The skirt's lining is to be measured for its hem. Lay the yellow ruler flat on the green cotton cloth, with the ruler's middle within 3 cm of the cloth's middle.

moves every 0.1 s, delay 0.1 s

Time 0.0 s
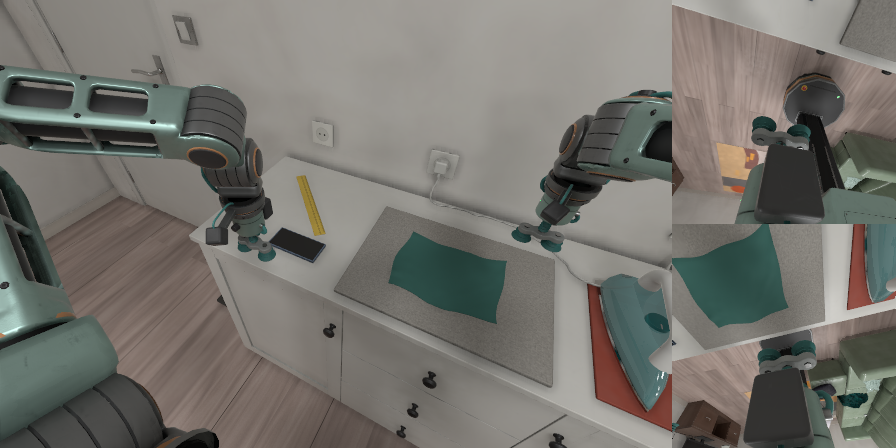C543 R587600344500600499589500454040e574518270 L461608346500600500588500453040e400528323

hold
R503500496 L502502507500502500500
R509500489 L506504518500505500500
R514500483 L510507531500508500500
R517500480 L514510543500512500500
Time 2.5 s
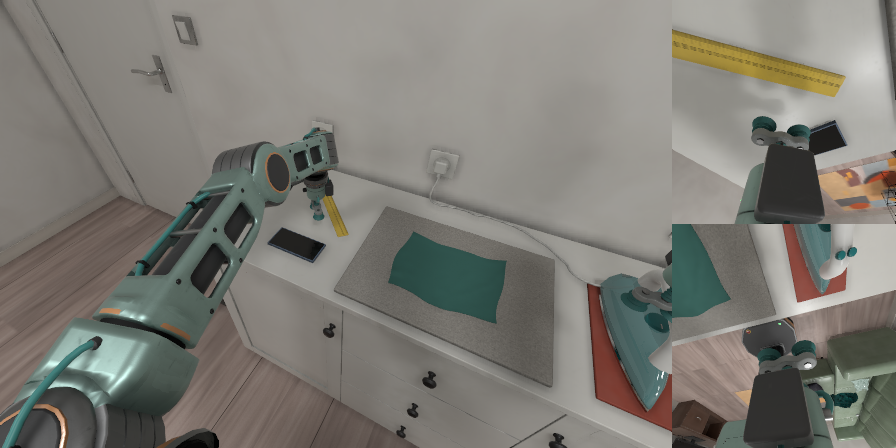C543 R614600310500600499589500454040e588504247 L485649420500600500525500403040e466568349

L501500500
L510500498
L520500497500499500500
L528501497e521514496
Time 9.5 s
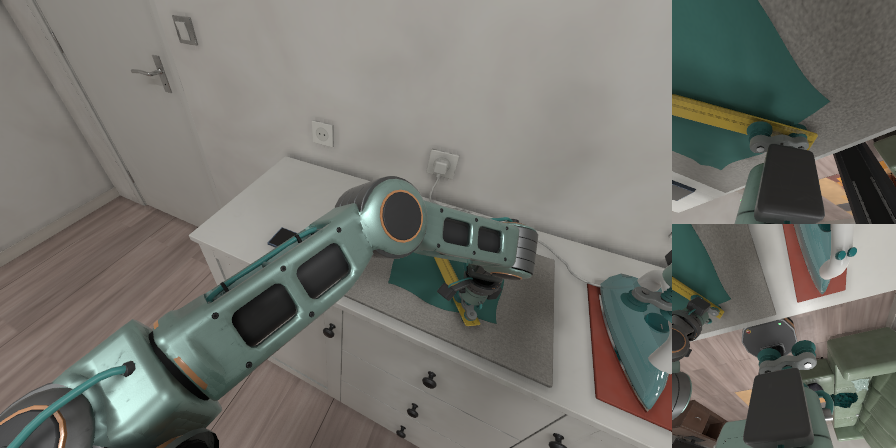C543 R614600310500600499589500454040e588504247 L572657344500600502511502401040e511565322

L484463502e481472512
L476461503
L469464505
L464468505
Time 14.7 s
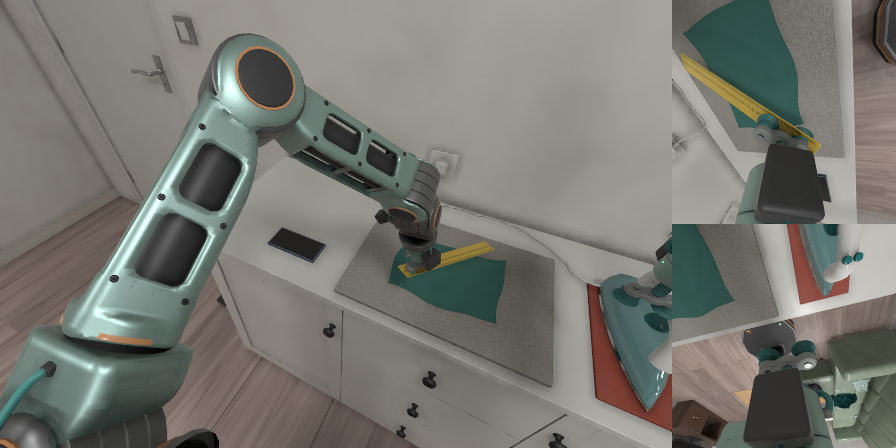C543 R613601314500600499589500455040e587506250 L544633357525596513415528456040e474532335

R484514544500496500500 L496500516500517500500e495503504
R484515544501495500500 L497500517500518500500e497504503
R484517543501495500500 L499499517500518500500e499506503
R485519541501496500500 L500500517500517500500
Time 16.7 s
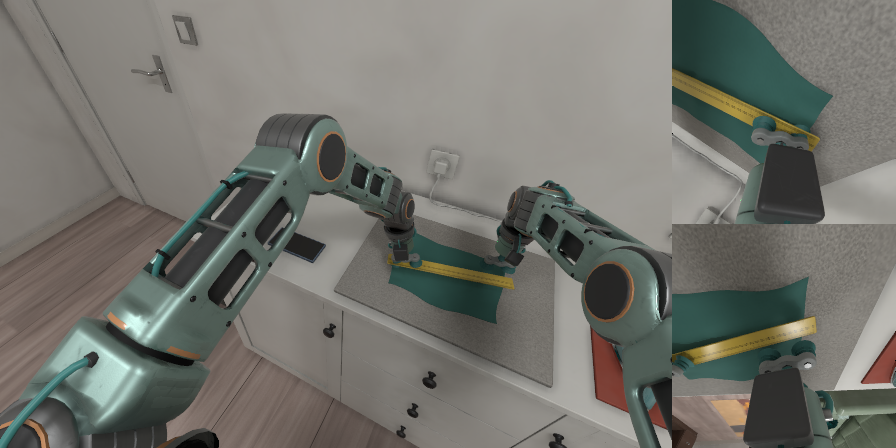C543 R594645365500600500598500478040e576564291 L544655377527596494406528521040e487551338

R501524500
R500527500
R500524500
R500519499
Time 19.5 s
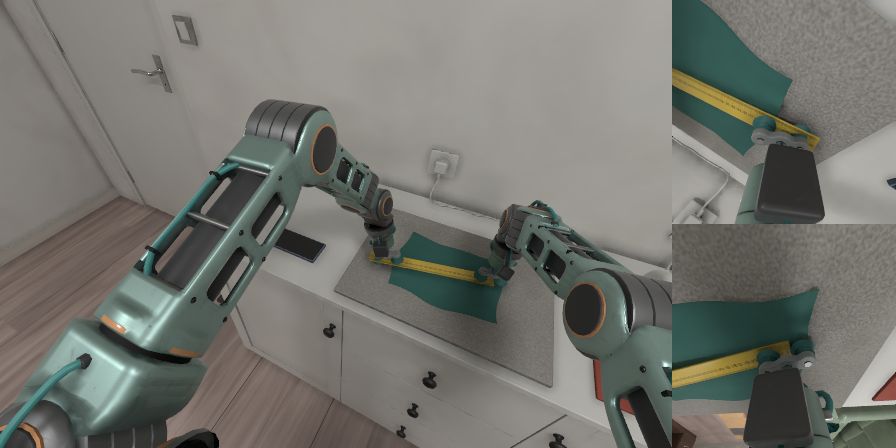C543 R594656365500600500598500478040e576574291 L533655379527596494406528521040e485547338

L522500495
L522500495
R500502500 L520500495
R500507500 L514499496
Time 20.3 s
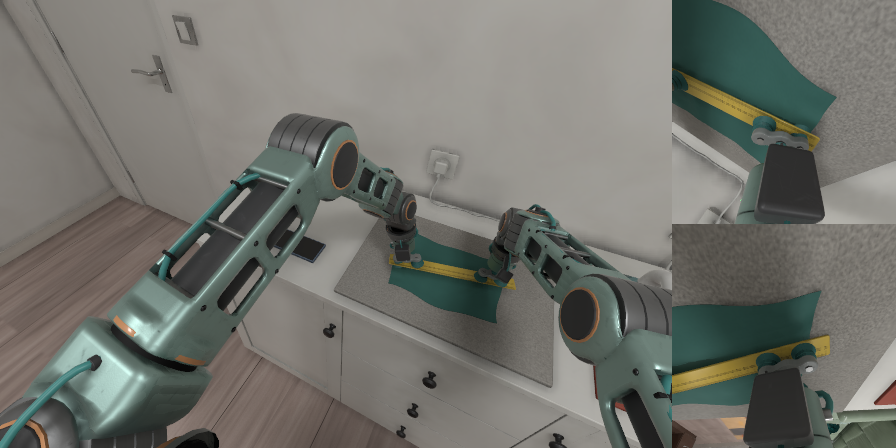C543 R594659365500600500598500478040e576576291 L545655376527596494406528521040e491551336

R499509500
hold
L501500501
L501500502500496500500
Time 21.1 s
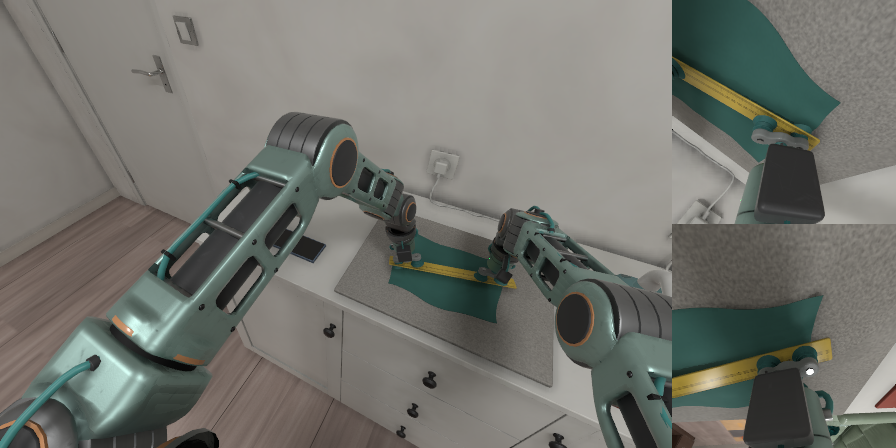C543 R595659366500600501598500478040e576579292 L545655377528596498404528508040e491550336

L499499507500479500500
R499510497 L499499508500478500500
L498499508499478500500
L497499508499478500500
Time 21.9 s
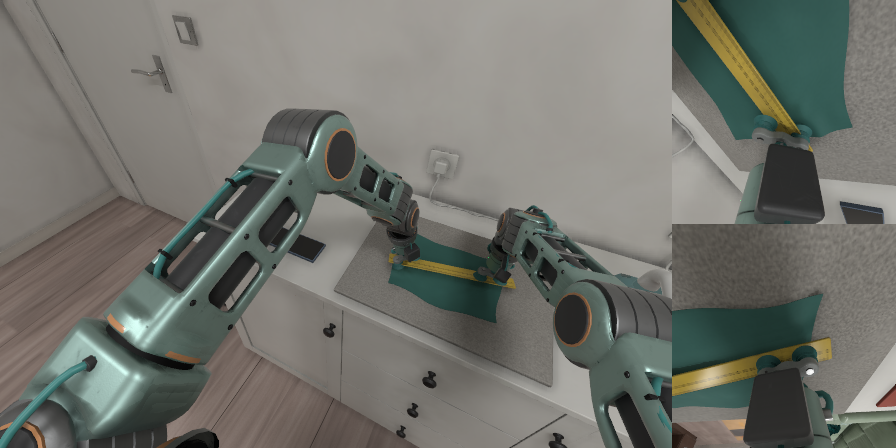C543 R594659366500600500597500478040e576579292 L544655380525596513413528458040e491548335

L493499509499476500500
L493498509499479500500
L494498508499483500500
L494499507499488499500
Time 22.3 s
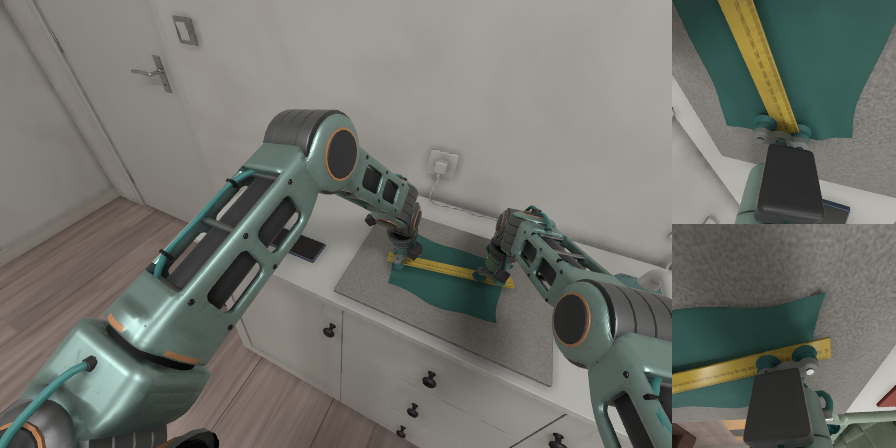C543 R594659366501600500598500478040e575579292 L543655382521596518426528439040e491548335

hold
hold
hold
L496499504500492500500
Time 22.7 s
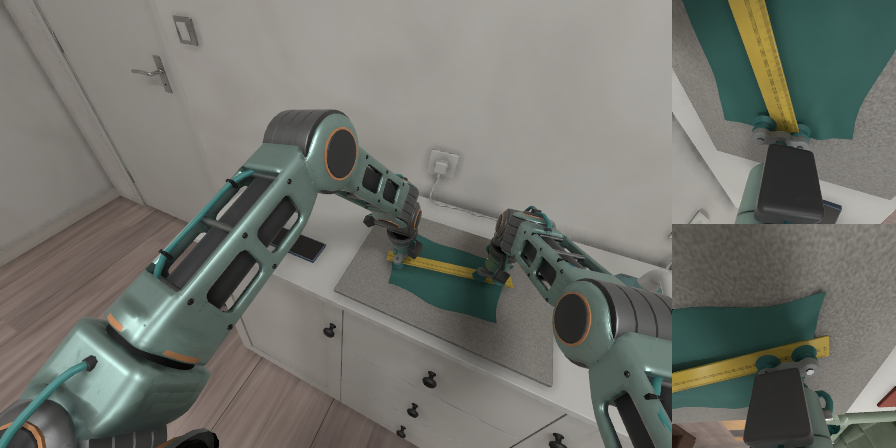C543 R594660366501600501598499478040e575579292 L543655382520596519430528435040e491548335

L496499505500487500500
L496500505499484499500
L496500505499481499500
L495500505499479500500
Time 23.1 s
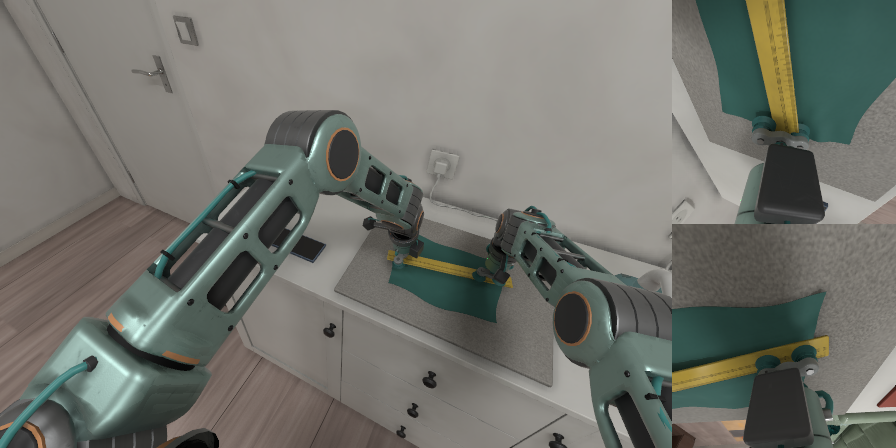C543 R594660366501600501598499478040e575578292 L543655383516596523443528423040e492549335

L496500505499479500500
L496500505499479499500
L496501504500479499500
L496501504500480499500
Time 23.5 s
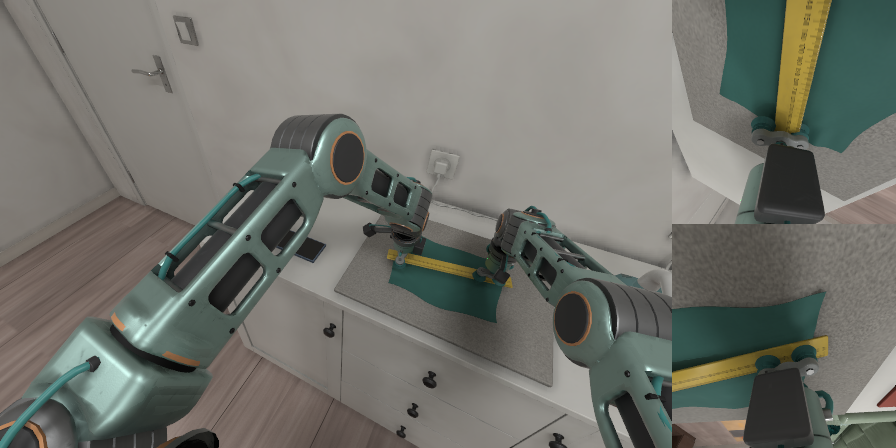C543 R594659366501600501598499478040e575578292 L542655383510596526464528411040e493549334

L496501504499482499500
L497501504499486500500
L497500504500489500500
hold
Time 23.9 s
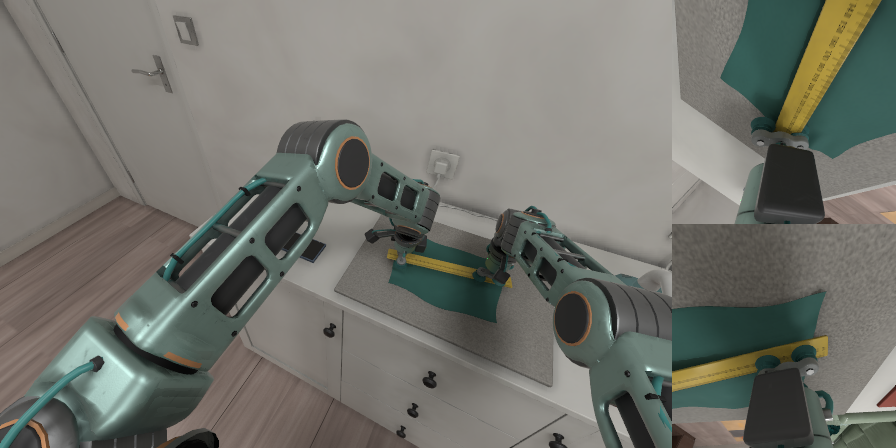C543 R594659366501600501598499478040e576578292 L542655383504596527483528406040e495551334

hold
hold
R502510498 L498501503504498498500e496499503
R502511498 L498500503509498497500
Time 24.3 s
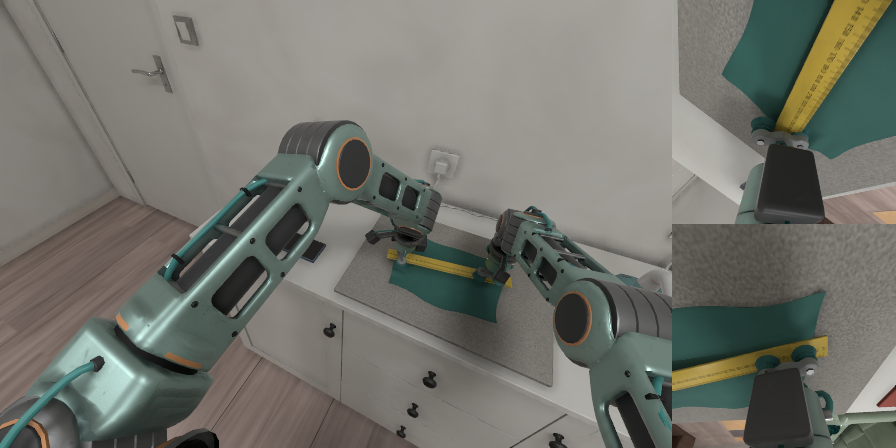C543 R594659366501600501598499478040e576578292 L542655384504596529485529405040e495551334

R502512498 L497499502512498497500
L496498502515498497500
L496497501517499497500
L496497500517500497500
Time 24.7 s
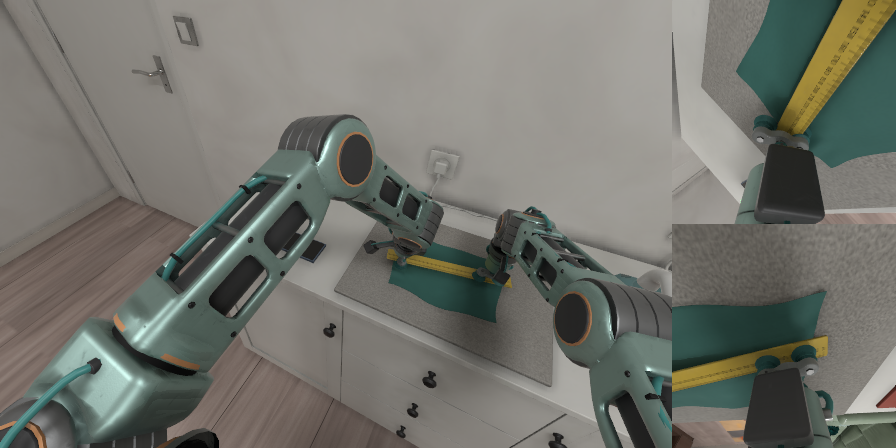C543 R594660367501600501598499479040e576578292 L541654384508588547489548413040e496549333

L495496500516500497500
R503512499 L495496499515501497500
L495496500514501497500e505499496
L495497501512501497500e504501497
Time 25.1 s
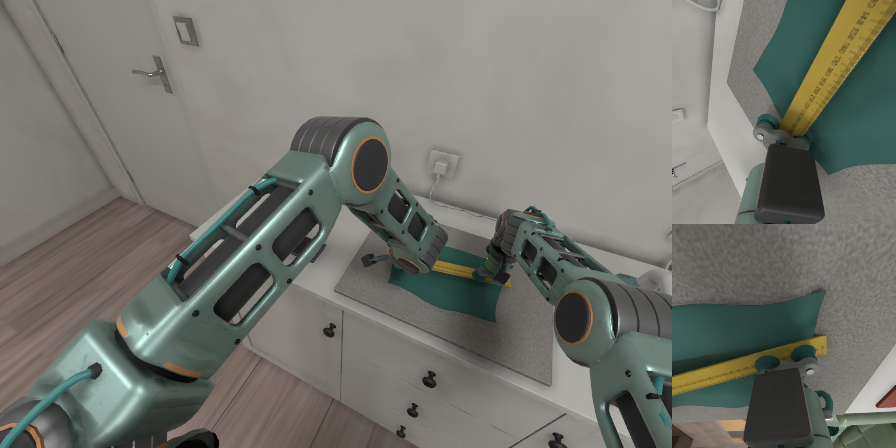C543 R594659367501600501598499479040e576578293 L541652382512574566492567426040e500548329

L495498502508501499500e503501498
hold
hold
L496501503501500500500
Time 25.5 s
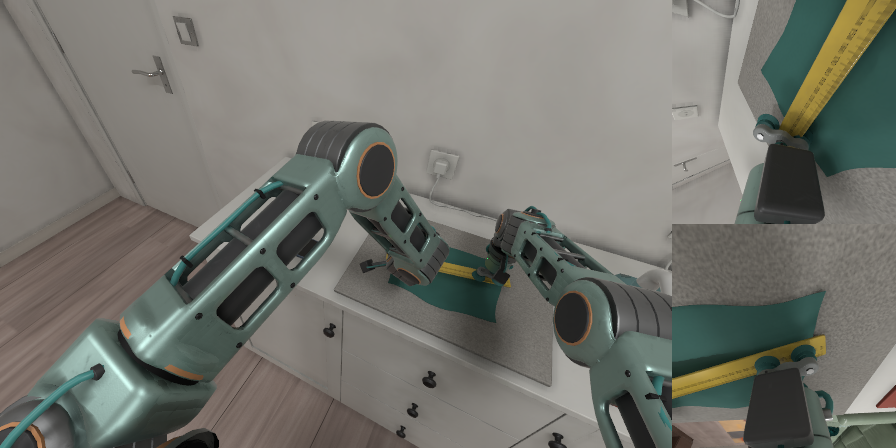C543 R594659367501600501598499479040e575578292 L541652382514568572494573432040e502549328

hold
L496500503
hold
R503513498
R503515498 L496499503504500500500
R503516498 L496498502508500499500
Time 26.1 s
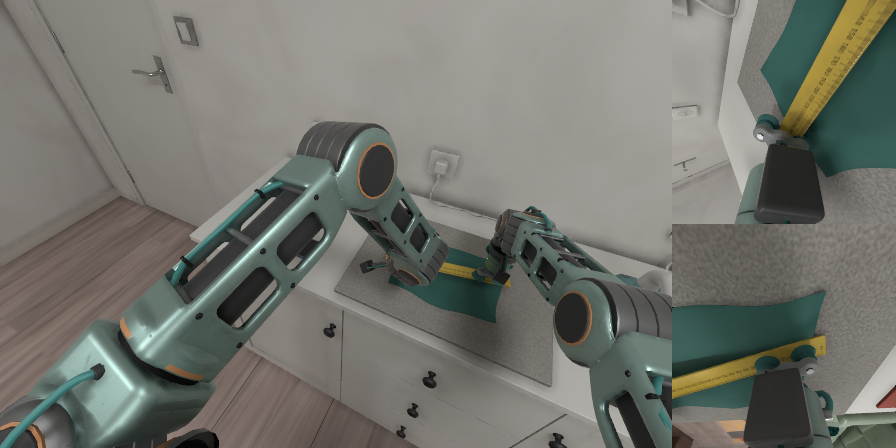C543 R594659367501600501598499479040e576578292 L541652382514568572494573432040e502549328

L496498501510500498500
R503517498 L495498501512500498500e505509499
R503517498 L496498500512500498500e501513504
L496498500512500498500e498514506
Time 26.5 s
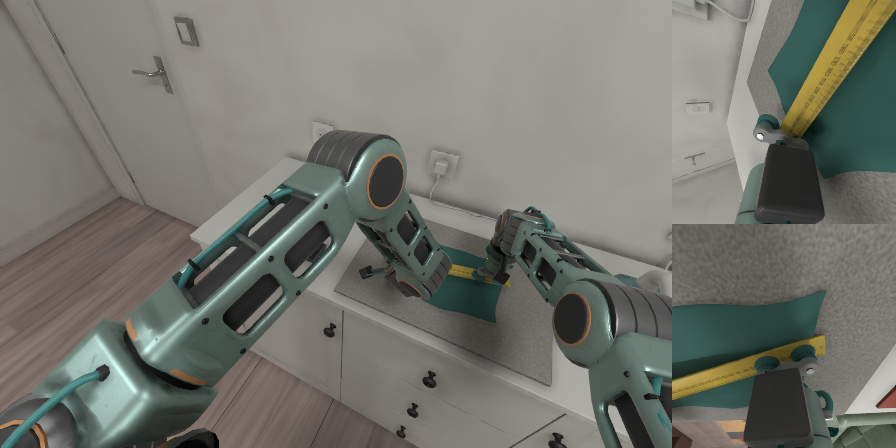C543 R594660367501600502598499479040e576579293 L540651381516558580497581442040e505552327

L496499499510500499500e499514505
L496499499507501499500e499510504
L498500500504501500500e499504502
hold
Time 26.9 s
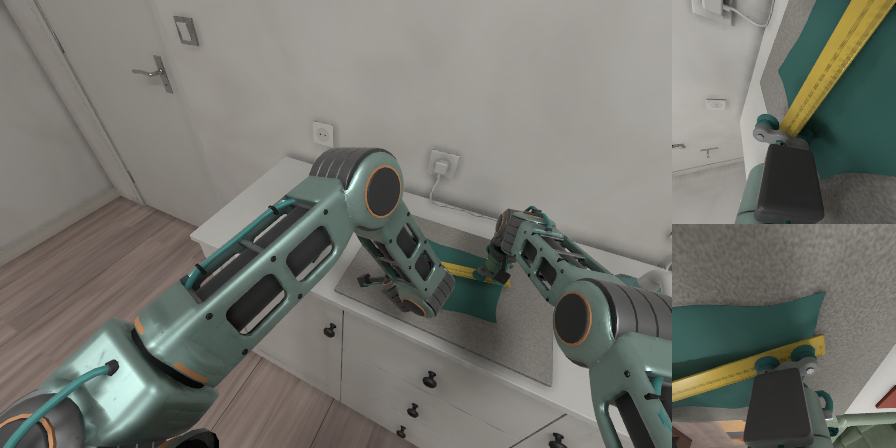C543 R594659367501600502598499479040e576578292 L540650380517546587499589454040e505557329

hold
L496500501
R502516498 L492500500
L488500500
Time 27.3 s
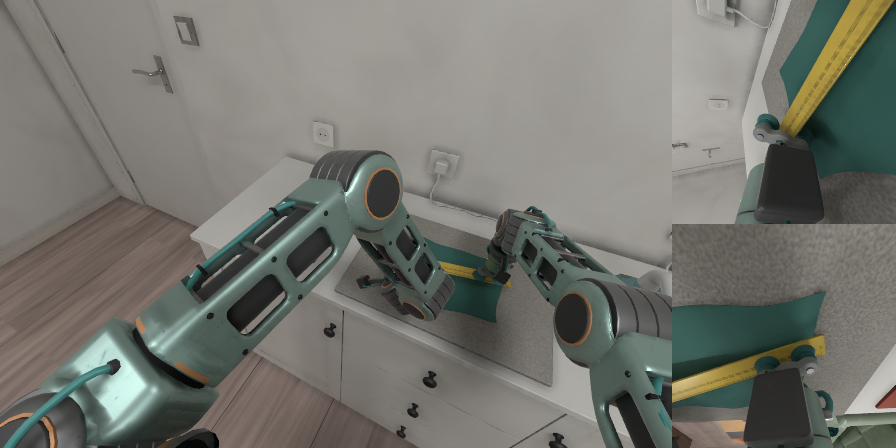C543 R594659367501600502598499480040e576578292 L539650379517544588499589455040e505558329

R503515498 L485500500
R503514497 L482500500
R503513497 L479500501
R503512498 L478500499
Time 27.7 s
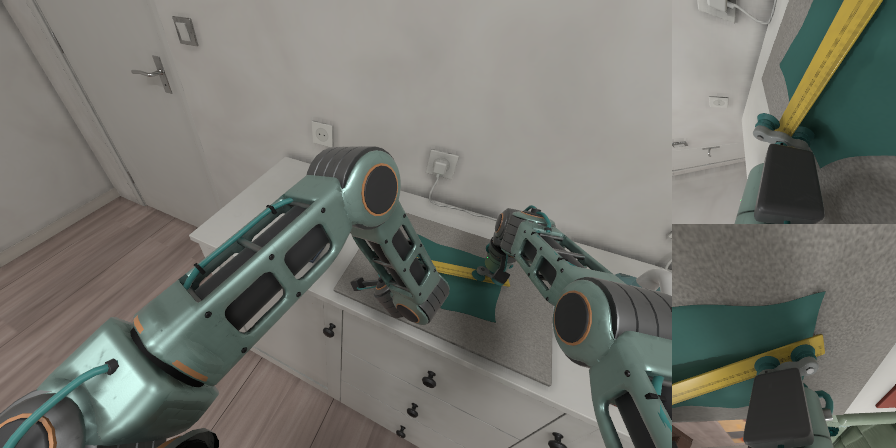C543 R593659367501600501598499479040e575578292 L535650378517544588499589455040e503557329

R502511498 L480499498
R504513496 L482498499
L485496498
R503515496 L489496499
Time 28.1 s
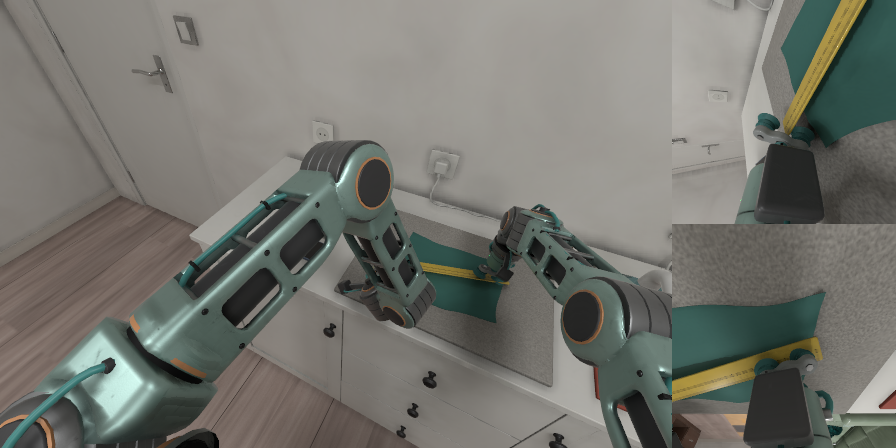C543 R593658367496600502597505478040e578577291 L528650375517545588499589455040e501556330

hold
R501513499
L501503503
hold
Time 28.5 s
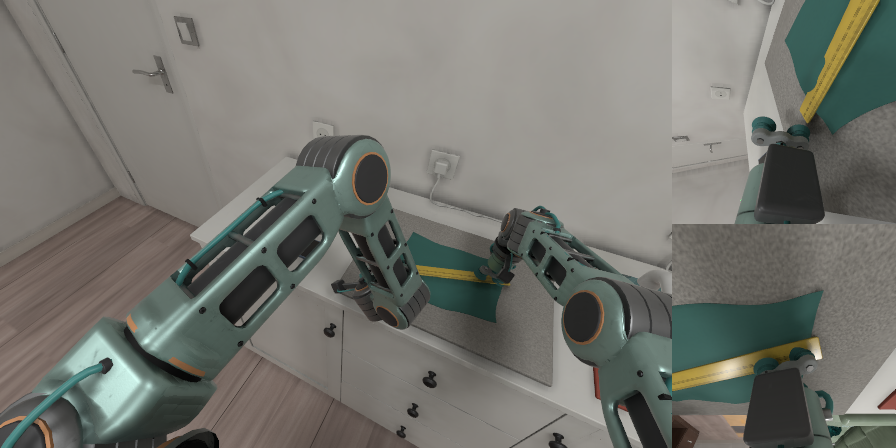C543 R594659367497600502598504478040e578578292 L525649375517544588499589455040e501554331

hold
R501513498 L501502501
hold
R501513498
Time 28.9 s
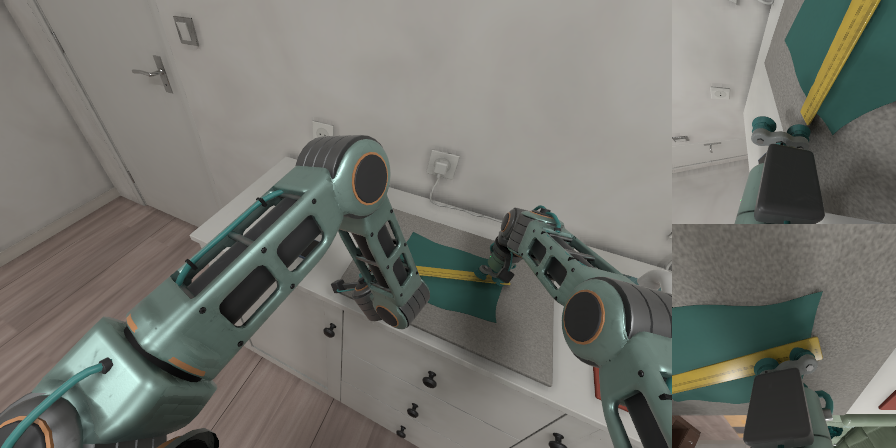C543 R594658367497600502597504478040e578578292 L525649375517544588499589455040e501555331

hold
hold
R501508498 L500496502497500500500
R501503498 L497490503494500501500
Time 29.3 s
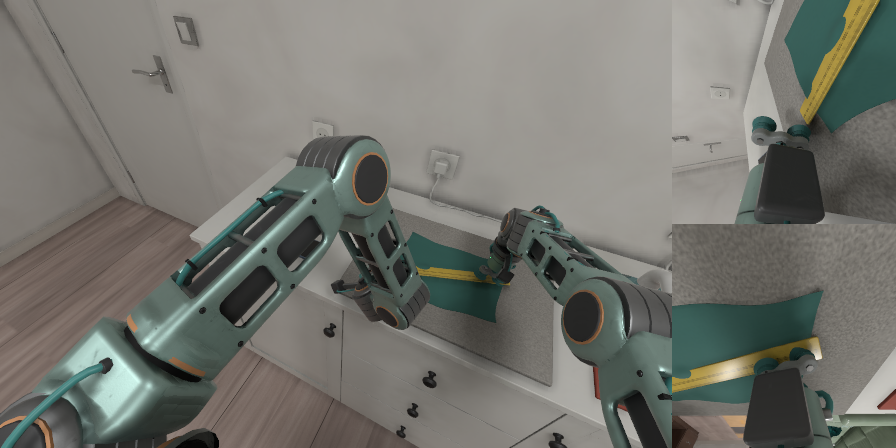C543 R594659367497600502598503478040e578578292 L525649375517544588499589455040e501555331

R501498499 L495486503489500503500
R501494499 L495484502484500504500e464462508
R501491499 L495484501481500504500
R501490499 L496486501481500504500
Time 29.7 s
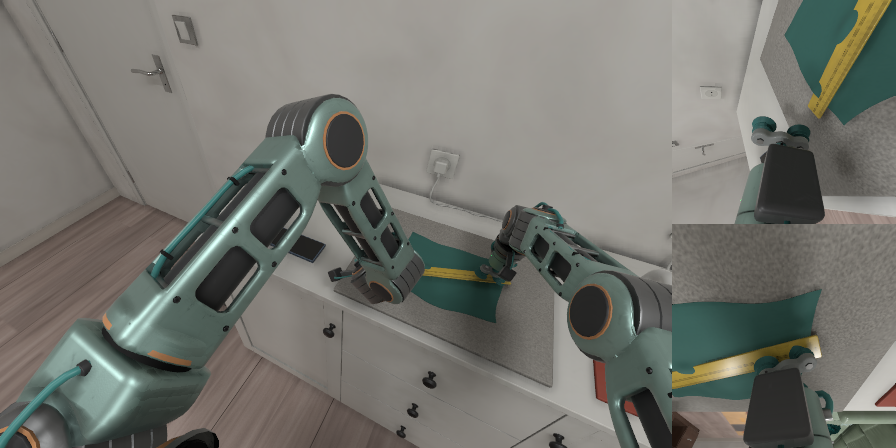C543 R594656366496600501598504479040e577574291 L523643375515558580496581442040e490542332

R501490500 L497489501483500503500
R501492500 L499492501485500503500
R501495500 L500496501490500502500
hold
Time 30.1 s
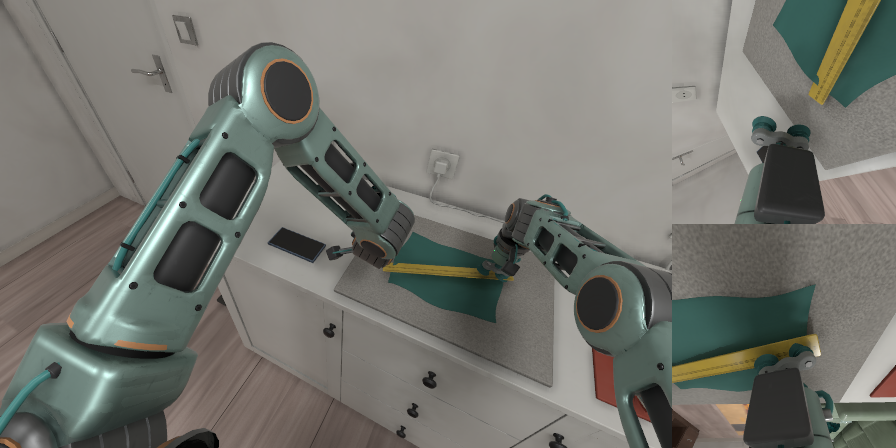C543 R594652366497600501598503478040e577570291 L522638376511577563492564424040e478532334

R500501499
hold
hold
hold
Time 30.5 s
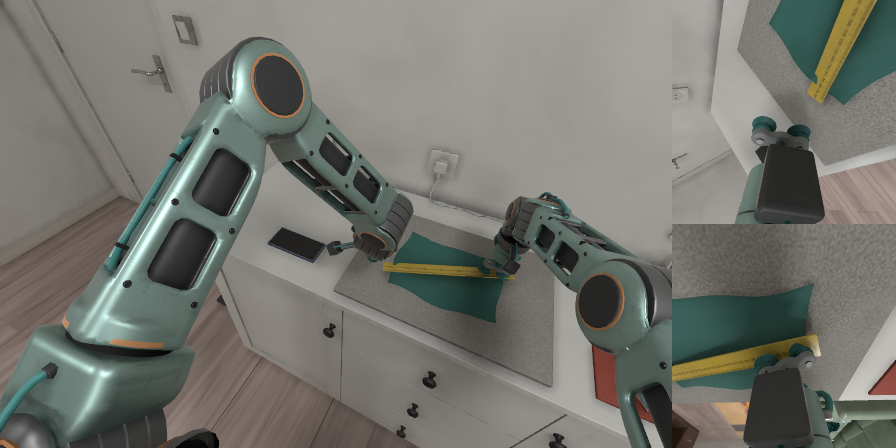C543 R594651366498600501598502478040e577569291 L522638376511579561491561422040e477532334

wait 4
R500502500
R500502500499500497500e494501501
R500503499498500493500e488501503
R500504499497500488500e481502504
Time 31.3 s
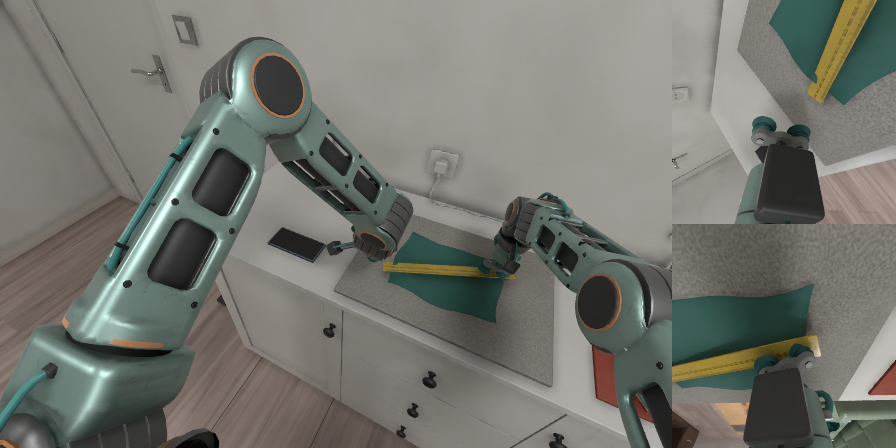C543 R594651366499600501598501478040e577569291 L521637376511579561491561422040e477532334

R500505499496500484500e477510505
R501507499496500482500e472511506
R501508499495501481500e471513506
R502510499495501479500e480530503 Le499501498
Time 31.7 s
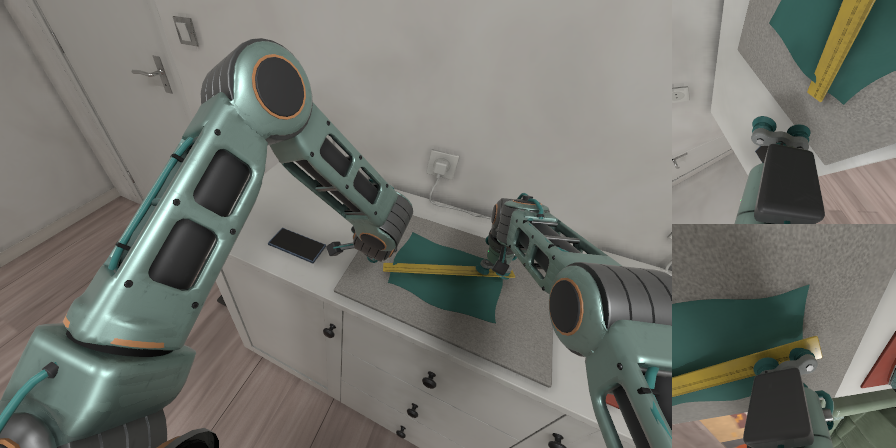C543 R594652366513599498597487479040e571572293 L522638376511579561491562422040e477532335

R501512498494500478500e488542501 L500501501
R501513498494499477500e489541501
R502515497494500477500e484532500
R502515496493501477500e482528500
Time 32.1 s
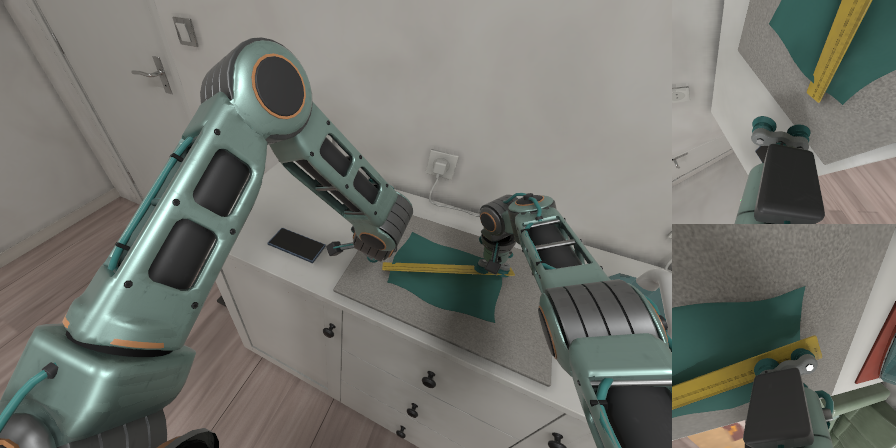C543 R594652367522597497595477479040e570579293 L521637376511579561491562422040e476532335

Re482523501
hold
R502515495493502479500
hold
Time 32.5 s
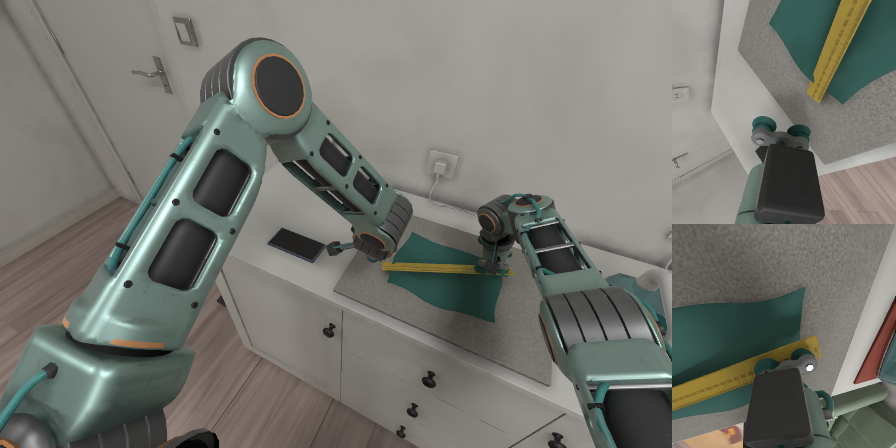C543 R594652367524597497595476480040e572582293 L521638376511579561491562422040e477532335

R502514495494502480500 L501501502499499500500
R502511496497501486500e488510502 L504501501497494498500
R501507497499501492500e496508500 L507500501495489496500
R502505497501500497500e499502500 L509499501494485496500
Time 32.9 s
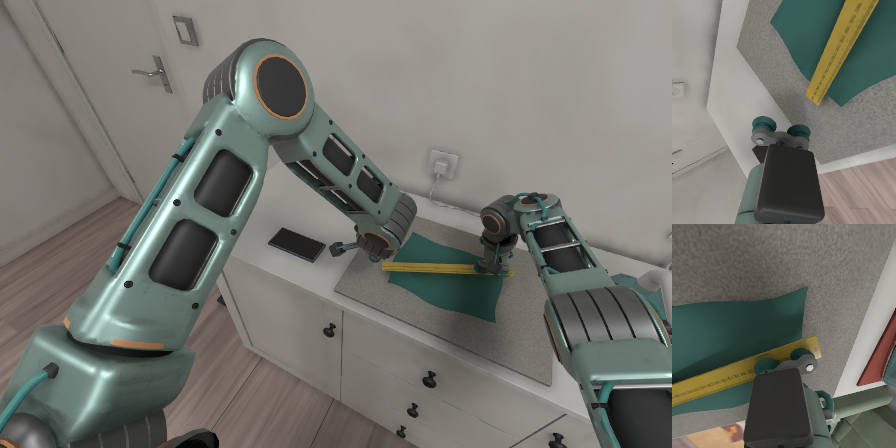C543 R594651367520598499596481479040e573582292 L523637376509580559498559420040e478532335

R501503498503500501500e500497501 L510499500493483496500
R501501499504500504500e502496500 L511500499493483495500
R501501500504499507500 L511500499493483495500
R501503501505499508500 L511499499493484495500
